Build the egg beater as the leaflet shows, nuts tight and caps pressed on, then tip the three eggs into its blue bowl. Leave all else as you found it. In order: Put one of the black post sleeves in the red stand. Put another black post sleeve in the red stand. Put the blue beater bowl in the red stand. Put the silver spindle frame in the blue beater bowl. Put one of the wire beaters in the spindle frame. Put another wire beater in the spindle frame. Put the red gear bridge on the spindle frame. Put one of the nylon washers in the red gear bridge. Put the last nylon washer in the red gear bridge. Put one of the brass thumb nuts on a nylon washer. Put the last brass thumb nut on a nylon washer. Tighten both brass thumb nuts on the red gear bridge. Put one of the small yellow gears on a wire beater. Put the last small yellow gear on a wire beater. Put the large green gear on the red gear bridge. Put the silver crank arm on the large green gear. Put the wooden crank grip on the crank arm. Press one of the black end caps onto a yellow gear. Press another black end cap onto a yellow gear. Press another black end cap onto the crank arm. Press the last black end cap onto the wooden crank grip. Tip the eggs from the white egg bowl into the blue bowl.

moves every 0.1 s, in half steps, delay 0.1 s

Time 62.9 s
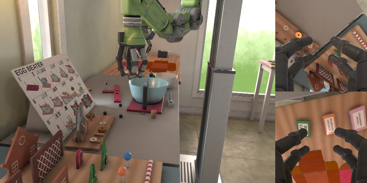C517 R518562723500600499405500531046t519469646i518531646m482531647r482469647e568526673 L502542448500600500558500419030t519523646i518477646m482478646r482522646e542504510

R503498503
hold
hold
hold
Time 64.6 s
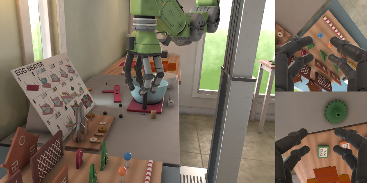C517 R527561681500600500405500532046t519469646i518531646m482531647r482469647e577527633 L512542405500600500558500419030t519523646i518477646m482478646r482522646e551504470

B477559500
B478556501
B480552500
B482546500
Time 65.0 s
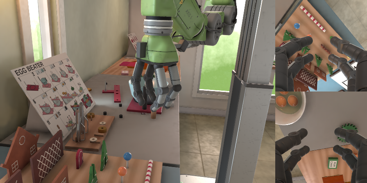C517 R533561655500600501405500532046t519469646i518531646m482531647r482469647e583527607 L519542379500600500558500419030t519523646i518477646m482478646r482522646e557504444

B485539500
B488531501
B491523500
B494515500
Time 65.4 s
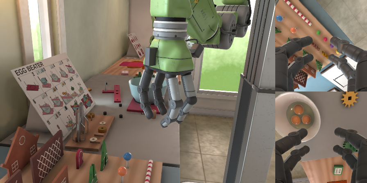C517 R537561639500600501405500532046t519469646i518531646m482531647r482469647e587527590 L522542363500600500558500419030t519523646i518477646m482478646r482522646e561504427

hold
hold
hold
hold
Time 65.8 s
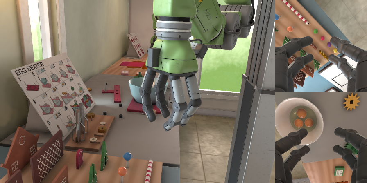C517 R537561637500600500405500532046t519469646i518531646m482531647r482469647e588527586 L523542361500600500558500419030t519523646i518477646m482478646r482522646e562504423

hold
hold
L487502518t500497500i500502500m500502500r500498500
Re499502501 L466504544t500497499i500504499m500505499r500495499e492494530
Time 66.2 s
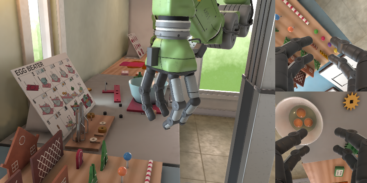C517 R537561637500600500405500532046t519469646i518531646m482531647r482469647e588527586 L523542361500600500558500419030t519523646i518477646m482478646r482522646e562504422

L445504574500504500500t500489496i500516495m500517494r500483494
L430504593500508500500t500499500i500501500m500501500r500499500
L425508602500514500500t500493498i500509497m500509497r500491497
L424508601500520500500t500504502i500493503m500492503r500508503
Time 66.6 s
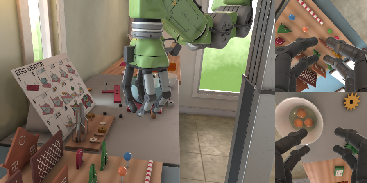C517 R537561637500600500405500532046t519469646i518531646m482531647r482469647e588527586 L510543377500600500555500417016t519517645i518485644m482486644r482514644e559504430

L425508599501526501500
L425508599501530501500
L426508600501534501500
L425506602501534501500
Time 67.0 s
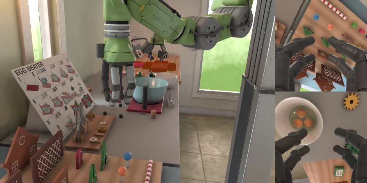C517 R537561637500600500405500532046t519469646i518531646m482531647r482469647e588527586 L494546397501600500538499408023t519519646i518480646m482481646r482519646e554507440

L424506601501536501500
L421508598501536501500
L418510595501536501500
L416514591501534501500
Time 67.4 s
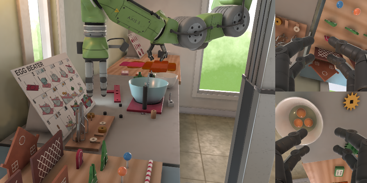C517 R537561637500600500405500532046t519469646i518531646m482531647r482469647e588527586 L477547418500600500513500401024t519519646i518480647m482480646r482520646e546507447

L417524590501532501500
L421536585500530503500
L431554575500526503500
L443568561500524503500
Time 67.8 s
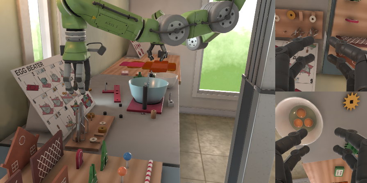C517 R537561637500600500405500532046t519469646i518531646m482531647r482469647e588527586 L460554437501600500490500401024t519519646i518480647m482480646r482520646e534506454

L465568539500516503500
L485556516500508503500
L499532501
hold
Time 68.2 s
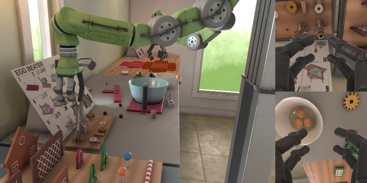C517 R537562637500600500405500532046t519469646i518531646m482531647r482469647e588527586 L453567444501600500480500402024t519519646i518480647m482480646r482520646e528507458

hold
hold
hold
hold
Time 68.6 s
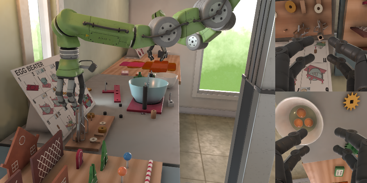C517 R537561637500600500405500532046t519469646i518531646m482531647r482469647e588527586 L453567444500600500480500402024t519519646i518480647m482480646r482520646e529508458

L501500501
hold
hold
hold
L501508501
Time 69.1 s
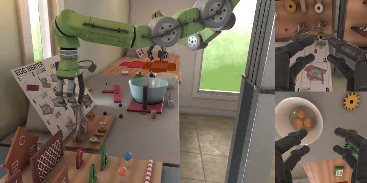C517 R537561637500600500405500532046t519469646i518531646m482531647r482469647e588527586 L453567444500600500480500402024t519519646i518480647m482480646r482520646e529508458

L500520503
L501532501
L501536501
L503534500
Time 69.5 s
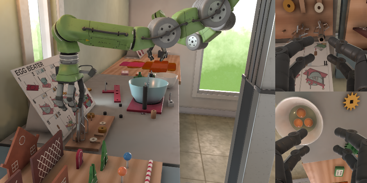C517 R537561637500600500405500532046t519469646i518531646m482531647r482469647e588527586 L452572444500600500480500402024t519519646i518480647m482480646r482520646e529508458

L503524500
L503514500
L503506500
hold
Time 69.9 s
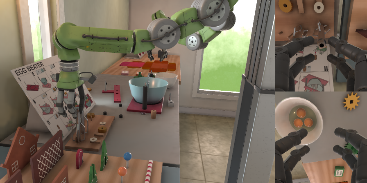C517 R537561637500600500405500532046t519469646i518531646m482531647r482469647e588527586 L452577444500600500480500402024t519519646i518480647m482480646r482520646e528509458

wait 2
Lt500496500i500505500m500504500r500496500
hold
Li500505500m500504500r500496500
Lt500496500i500505500m500504500r500495500
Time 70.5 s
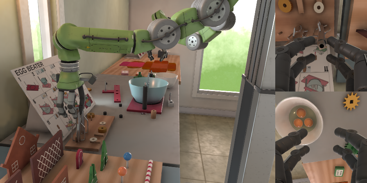C517 R537561637500600500405500532046t519469646i518531646m482531647r482469647e588527586 L452578444500600500480500402018t519516646i518483647m482483646r482517646e529509458

Li500505500m500504500
Lt500496501i500505500m500504500r500495500
Lt500501500i500500499m500505500r500495500
Li500500499r500495500
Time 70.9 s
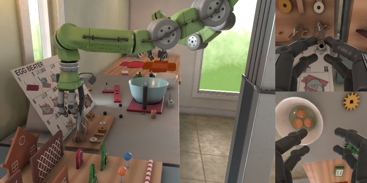C517 R537561637500600500405500532046t519469646i518531646m482531647r482469647e588527586 L452578444500600500480500402011t519514647i518487647m482487646r482512646e529509458

Lm500505500r500495500
Lm500505500r500495500
Lm500505500r500496500
Lt500494498i500508497m500508496r500492496
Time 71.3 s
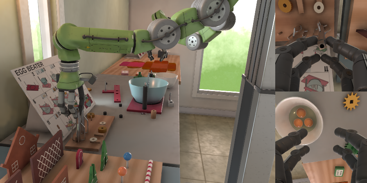C517 R537561637500600500405500532046t519469646i518531646m482531647r482469647e588527586 L452578444500600500480500402013t519515646i518486646m482492647r482507647e529509458

Lt500483492i500525488m500523486r500477486
Lt500473486i500537477m500535475r500464474
L503488500t500472484i500539474m500537472r500462471
L503472500i500538475r500463472
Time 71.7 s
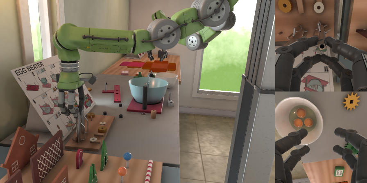C517 R537561637500600500405500532046t519469646i518531646m482531647r482469647e588527586 L452578444500600500480500402008t519513646i518489645m482495645r482505645e529510458

L507460501
L516458501
L537462509
L566464519
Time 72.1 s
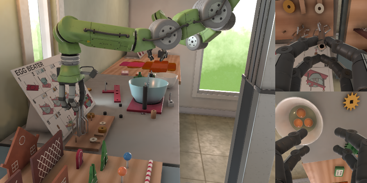C517 R537561637500600500405500532046t519469646i518531646m482531647r482469647e588527586 L454571445500600500480500402007t519512645i518489645m482495645r482504645e530510458

L587460538
L591452560501504499500
L580446582501506499500
L562444598500508497500
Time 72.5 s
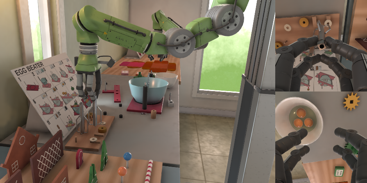C517 R537561637500600500405500532046t519469646i518531646m482531647r482469647e588527586 L469563452499600500479500402007t519512645i518489645m482495645r482504645e544517463

L544446609500510497500
L533450616500510497500
L528454619500512497500
L529456620501512499500
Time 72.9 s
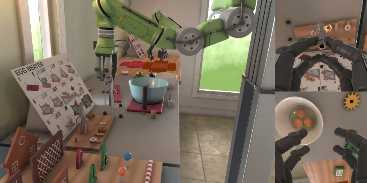C517 R537562637500600500405500532046t519469646i518531646m482531647r482469647e588527586 L479552474499600499473499404007t519512645i518489645m482495645r482504645e552515471

L532460620501512499500
L538466620501512499500
L541470620501512499500
L546476619501512499500
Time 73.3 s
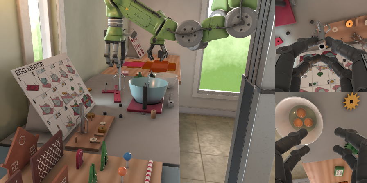C517 R537562637500600500405500532046t519469646i518531646m482531647r482469647e588527586 L485543499499600499465499406007t519512645i518489645m482495645r482504645e555509480

L551478618501512499500
L556482614503512500500
L560484613503512500500
L563488610501512499500
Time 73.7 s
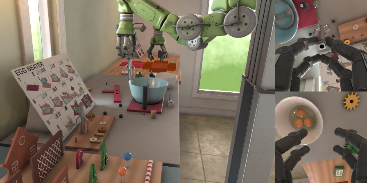C517 R537562637500600500405500532046t519469646i518531646m482531647r482469647e588527586 L495539524499600499457499410007t519512645i518489645m482495645r482504645e558504488

L564490608501510499500
L565494604503508500500
L557498589503506500500
L545500567503506500500
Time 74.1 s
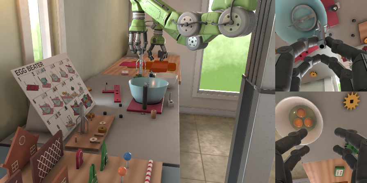C517 R537562637500600500405500532046t519469646i518531646m482531647r482469647e588527586 L508537547500600499451499413007t519512645i518489645m482495645r482504645e561503498

L528500541
L514500515
hold
hold
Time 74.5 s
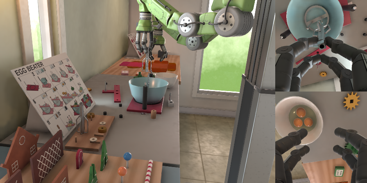C517 R537562637500600500405500532046t519469646i518531646m482531647r482469647e588527586 L515538557500600500448500414007t519512645i518489645m482495645r482504645e562503503

L501498496
hold
hold
L507502495500502500500
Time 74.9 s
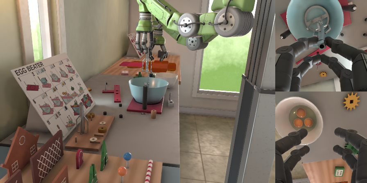C517 R537562637500600500405500532046t519469646i518531646m482531647r482469647e588527586 L515538557500600501448500414007t519512645i518489645m482495645r482504645e562503503

L511504491500504500500
L513506488500504500500e509500490
L512506489e508498491
L508508494500502500500e505500494
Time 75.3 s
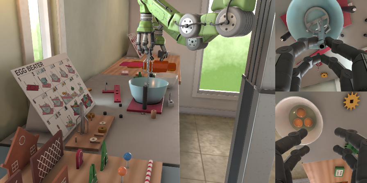C517 R537562637500600500405500532046t519469646i518531646m482531647r482469647e588527586 L516539556500600500447500415007t519512645i518489645m482495645r482504645e564504501

L503508497e501502499
L501508499
L501510499
Re499502501 L503508497e501498499
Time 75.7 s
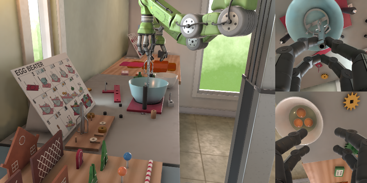C517 R537562637500600500405500532046t519469646i518531646m482531647r482469647e588527586 L517541556500600500446500416007t519512645i518489645m482495645r482504645e565504501

L503506497e501496499
L503504497e500498500
hold
hold
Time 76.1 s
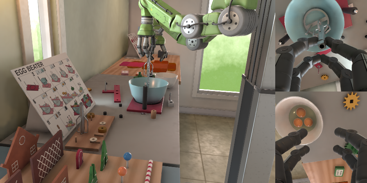C517 R537562637500600500405500532046t519469646i518531646m482531647r482469647e588527586 L517543556500600500446500416007t519512645i518489645m482495645r482504645e565504500

hold
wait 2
L501496496
hold
hold
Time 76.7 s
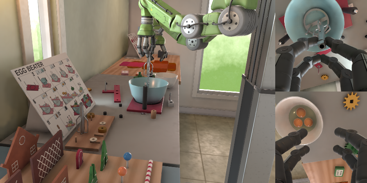C517 R537562637500600500405500532046t519469646i518531646m482531647r482469647e588527586 L517542556500600500446500416007t519512645i518489645m482495645r482504645e565504500

L503500497
hold
L503500497
L503510497
L503524497
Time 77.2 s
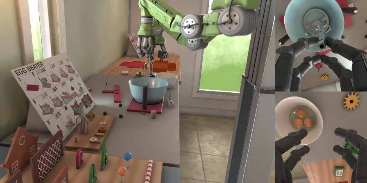C517 R537562637500600500405500532046t519469646i518531646m482531647r482469647e588527586 L517543555500600500446500416007t519512645i518489645m482495645r482504645e565504500

L503540497
Re499502501 L501552499e504520496
L501566499499500501500
L504576498
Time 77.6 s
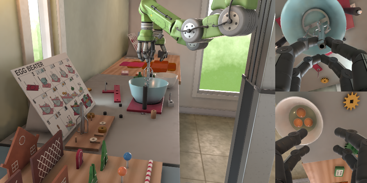C517 R537562637500600500405500532046t519469646i518531646m482531647r482469647e588527586 L517550555500600500446500416007t519512645i518489645m482495645r482504645e566509499

L504576498
L503570497
L501560499
L500548497
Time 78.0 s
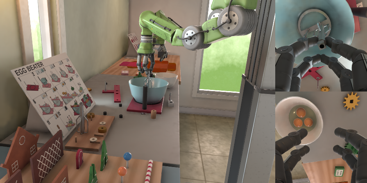C517 R537562637500600500405500532046t519469646i518531646m482531647r482469647e588527586 L517566556500600499446499416007t519512645i518489645m482495645r482504645e567516498

L503534497
L503520497
L503508497
hold
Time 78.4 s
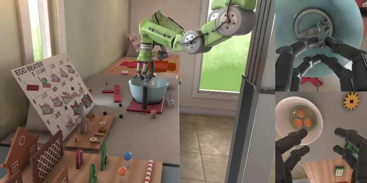C517 R537562637500600500405500532046t519469646i518531646m482531647r482469647e588527586 L517574555500600499446499416007t519512645i518489645m482495645r482504645e568519497

hold
L501500499t500486494i501521490m500520489r500479489
Lt500499500i500501500m500501500r500499500
Lt500501500i500499500m500499500r500501500
L503498497t500501500i500499500m500499500r500501500
L503484497t500502499i500499499m500499499r500501499
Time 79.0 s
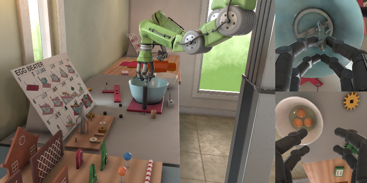C517 R537562637500600500405500532046t519469646i518531646m482531647r482469647e588527586 L517575556499600500446499416012t519514646i518487646m482493646r482506646e568519497

L501468499t500502499i500498499m500498499r500502499
L501454499t500507500i500493500m500490500r500511500
L500452492i500494501m500489501r500512501
L489458474t499503501r500510501
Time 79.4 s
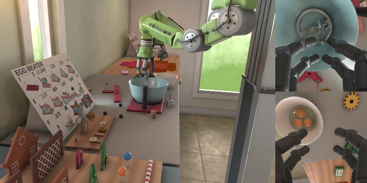C517 R537562637500600500405500532046t519469646i518531646m482531647r482469647e588527586 L517568556499600500446499416021t519519646i518483646m482487646r482512646e567518498

L476468449t499499501
L460472422m500498500
L448470402r500501500
L442470394m500499500
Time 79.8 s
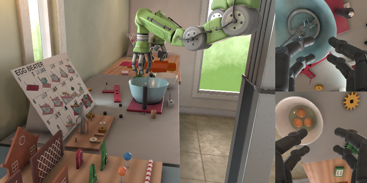C517 R537562637500600500405500532046t519469646i518531646m482531647r482469647e588527586 L511561544499600500446500416023t518520647i518480646m482481646r482519647e567515494

L437474393499498499500t500501500
L435480393499496499500
L435486393
L432494393499496501500
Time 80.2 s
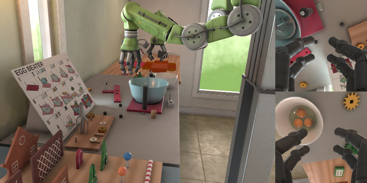C517 R537562637500600500405500532046t519469646i518531646m482531647r482469647e588527586 L497556522500600500447500415024t518520647i518480646m482480646r482520647e563512486

L432500393
L429504394499496501500
L428508395
L428514398499496501500
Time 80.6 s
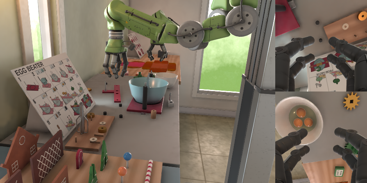C517 R537562637500600500405500532046t519469646i518531646m482531647r482469647e588527586 L482557500500600500449500414024t518520647i518480646m482480646r482520647e556511480

L429520399
L428524398499496501500
L428526401
L429526405499498501500
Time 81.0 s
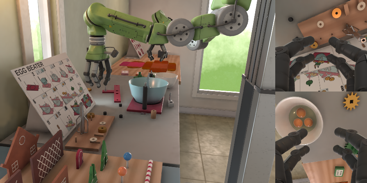C517 R537562637500600500405500532046t519469646i518531646m482531647r482469647e588527586 L467561479501600500452500413024t518520647i518480646m482480646r482520647e545509474

L434528412500498503500
L448522429500498503500
L463516451
L482508476
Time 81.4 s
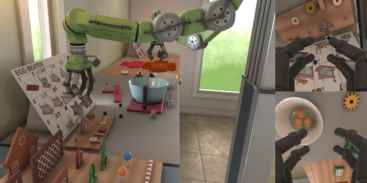C517 R537561637500600500405500532046t519469646i518531646m482531647r482469647e588527586 L454566462501600500453501412024t518520647i518480646m482480646r482520647e532505467

hold
hold
hold
hold
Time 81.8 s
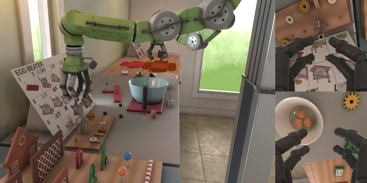C517 R537561637500600500405500532046t519469646i518531646m482531647r482469647e588527586 L453567461500600500453500412024t518520647i518480646m482480646r482520647e530503465

hold
hold
L500500500
hold
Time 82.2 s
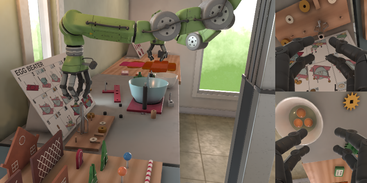C517 R537561637500600500405500532046t519469646i518531646m482531647r482469647e588527586 L453567461500600500453500412024t518520647i518480646m482480646r482520647e530504466

hold
hold
L504508501
L504520501
L504532501
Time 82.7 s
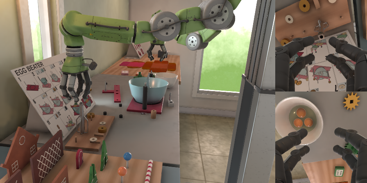C517 R537561637500600500405500532046t519469646i518531646m482531647r482469647e588527586 L453569461500600500453500412024t518520647i518480646m482480646r482520647e530504466

L503536500500498500500
L503532500
L503524500
L501514499
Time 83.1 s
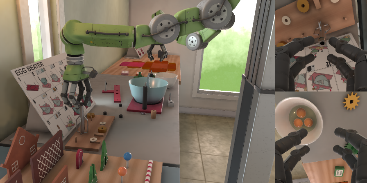C517 R537561637500600500405500532046t519469646i518531646m482531647r482469647e588527586 L453576461500600500453500412024t518520647i518480646m482480646r482520647e530506466

L504508498
hold
L503500500
hold
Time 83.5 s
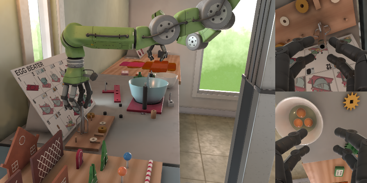C517 R537561637500600500405500532046t519469646i518531646m482531647r482469647e588527586 L453578461500600500453500412024t518520647i518480646m482480646r482520647e530506466

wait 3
L504498498
hold
L504498498
hold
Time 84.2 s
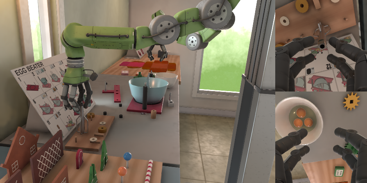C517 R537561637500600500405500532046t519469646i518531646m482531647r482469647e588527586 L453578461500600500453500412024t518520647i518480646m482480646r482520647e530506466

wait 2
Lt500495500i500505500m500504500r500495500
hold
Lt500495500i500505500m500505500r500495500
Lt500495500i500505500m500505500r500495500
